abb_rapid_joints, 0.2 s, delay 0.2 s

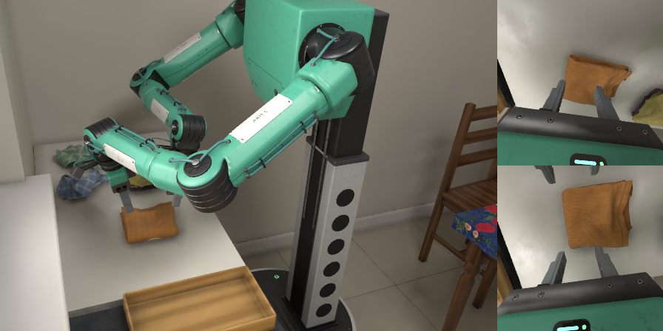R joints 53 17 -91 114 40 -96 95, 403 18 902, 21 -2 -98, 0 -100 2, 50. L joints 61 16 -83 84 73 -91 67, 528 8 901, -21 1 -98, 0 -100 -1, 50. Torso joints 770. Base. Camera 680 1107 1633, -36 -79 -49, -92 38 7
T_ROB_R: MoveAbsJ [52.5,17.0,-90.6,114.1,40.3,-96.1,94.9], vmax, fine, tool0;
T_ROB_R: g_MoveTo 50.0;
T_ROB_L: MoveAbsJ [60.8,15.8,-82.9,84.3,73.2,-91.1,67.3], vmax, fine, tool0;
T_ROB_L: g_MoveTo 49.7;
Set_torso [770.5];
Set_base [0.0,0.0,0.0];

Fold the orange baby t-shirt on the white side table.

T_ROB_R: MoveAbsJ [52.4,16.5,-90.9,113.1,40.1,-95.4,94.8], vmax, fine, tool0;
T_ROB_R: g_MoveTo 47.0;
T_ROB_L: MoveAbsJ [60.4,16.1,-83.1,84.0,72.9,-90.7,66.7], vmax, fine, tool0;
T_ROB_L: g_MoveTo 46.7;
